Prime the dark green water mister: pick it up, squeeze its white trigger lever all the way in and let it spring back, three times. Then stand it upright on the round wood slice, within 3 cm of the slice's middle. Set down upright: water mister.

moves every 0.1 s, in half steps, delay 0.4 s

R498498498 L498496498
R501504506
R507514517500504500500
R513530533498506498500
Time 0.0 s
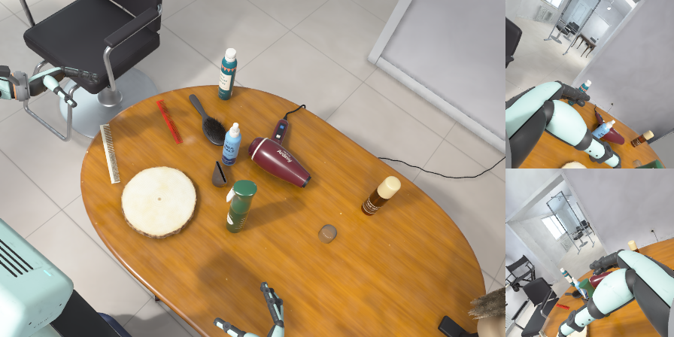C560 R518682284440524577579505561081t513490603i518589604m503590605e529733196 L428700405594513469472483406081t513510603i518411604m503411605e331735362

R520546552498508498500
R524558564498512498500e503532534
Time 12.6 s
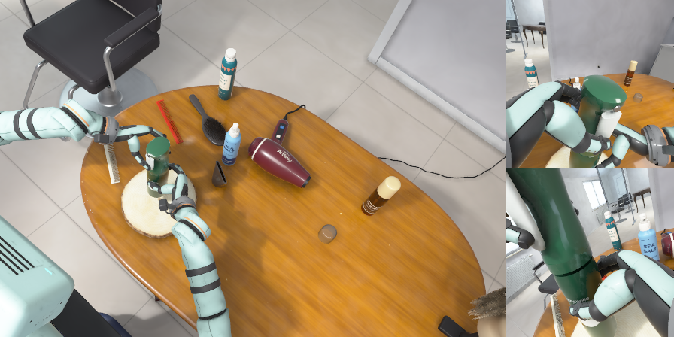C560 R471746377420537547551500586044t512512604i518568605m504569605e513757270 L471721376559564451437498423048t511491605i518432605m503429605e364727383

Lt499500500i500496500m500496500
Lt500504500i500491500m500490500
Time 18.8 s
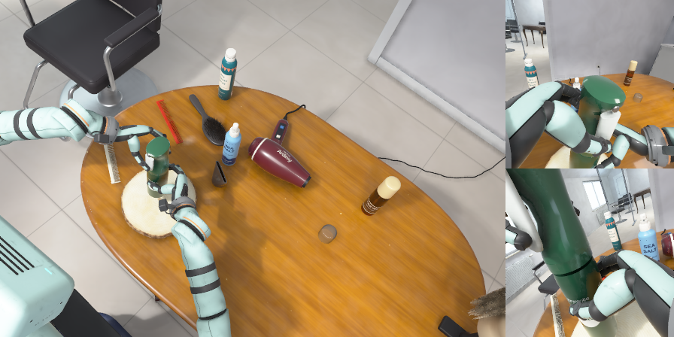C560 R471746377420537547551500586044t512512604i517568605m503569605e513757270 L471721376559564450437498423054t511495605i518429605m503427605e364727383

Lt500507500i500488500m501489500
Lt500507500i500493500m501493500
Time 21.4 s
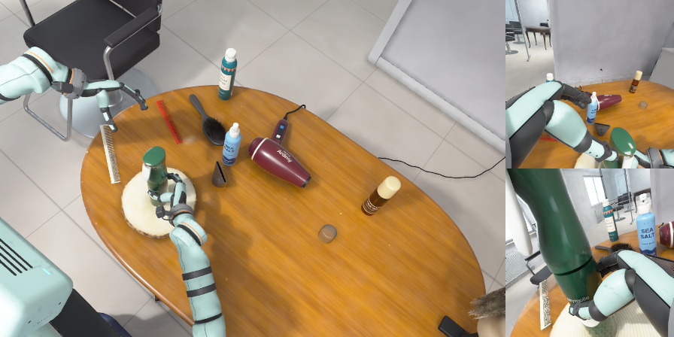C560 R470760377422544545550499586044t512512604i517568605m503569605e511759268 L455700390559564450437498423074t513504604i518418605m504417605e352712382

hold
hold
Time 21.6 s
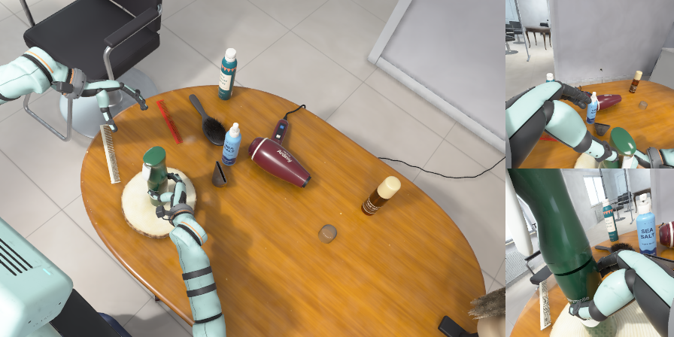C560 R470760378423544545550500586044t512512604i517568605m503569605e511759268 L455700390559564450437498423074t513504605i518418605m504417605e353712382

hold
hold
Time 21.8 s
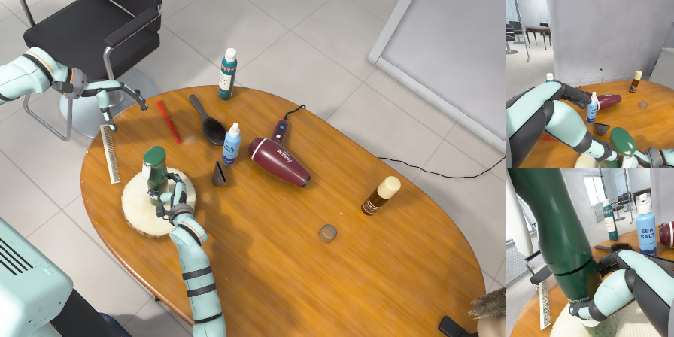C560 R470760378423544545550500586044t512512604i517568605m503569605e511759268 L455700390559564450437498423074t513504604i518418605m504417605e353712382

hold
Rt501520496i500487499m500492499
Rt500499500i500499500m500499500
Ri500501500m500501500
Rt500499500i500502500m500502500
Rt500499500i500502500m500502500
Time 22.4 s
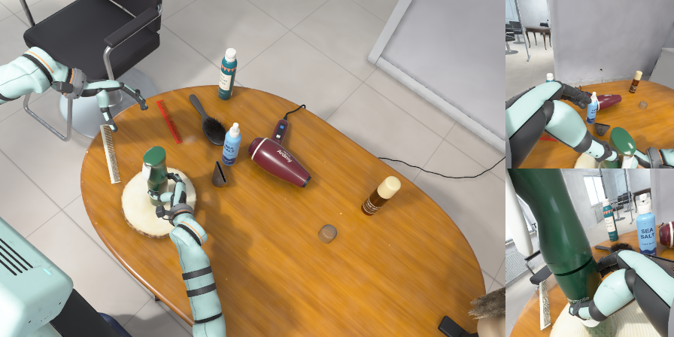C560 R470760378423544545550500586044t512512604i517568605m503569605e511759268 L455700390559564450437498423074t513504604i518418605m504417605e352712382

Rt500499500i500503500m500503500
Rt500490500i500508500m500508500
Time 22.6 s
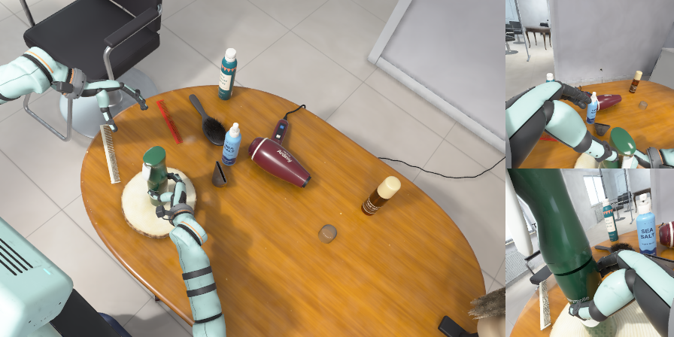C560 R470760378423544545550500586046t512511604i517569606m503570605e511759268 L455700390559564450437498423074t513504604i518418605m504417605e352712382

Rt500487500i500513500m500513500
Rt500486500i500514500m500515500
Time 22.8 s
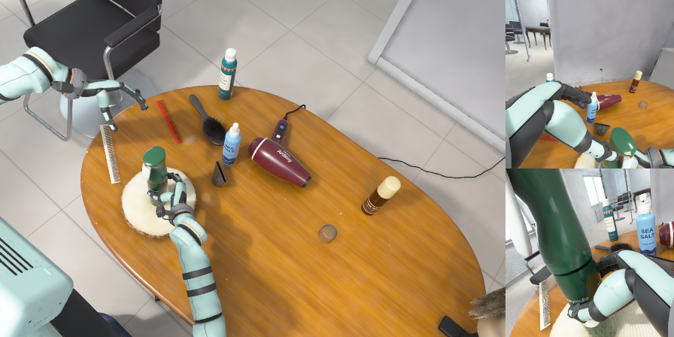C560 R470760378423544545550500586049t512509604i517570606m503571605e511759268 L455700390559564450437498423074t513504604i518418605m504417605e352712382

Ri500508499m501509499
Ri500501500m501502500
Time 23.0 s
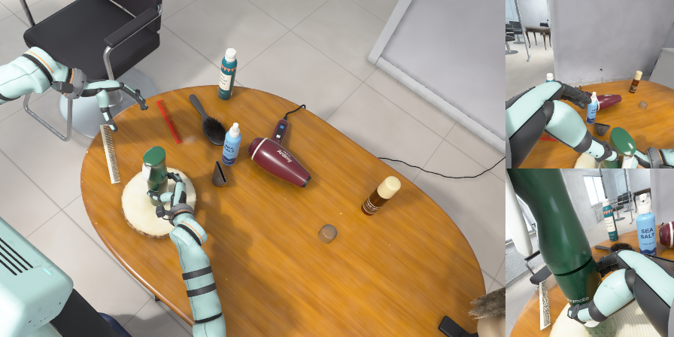C560 R470760378423544545550500586051t512508604i517571606m503572605e511759268 L455700390559564450437498423074t513504604i518418605m504417605e352712382

Rt501500500m500498500
R505494494m500498500
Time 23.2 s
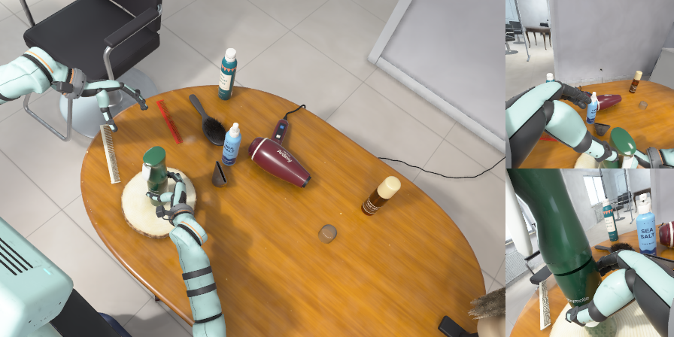C560 R470760378423544545550500586064t512502605i517578606m503578606e511759268 L455700390559564450437498423074t513504604i518418605m504417605e352712382

R515490487
R530482479
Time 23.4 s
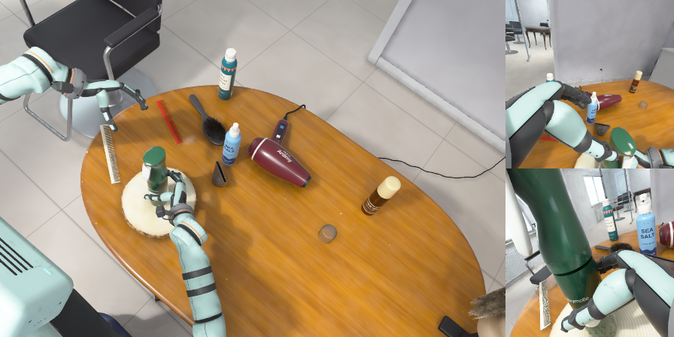C560 R470760378423544545550500586080t512494605i517586605m503587606e511759268 L455700390559564450437498423074t513504604i518418605m504417605e352712382

R547472470
R557462463
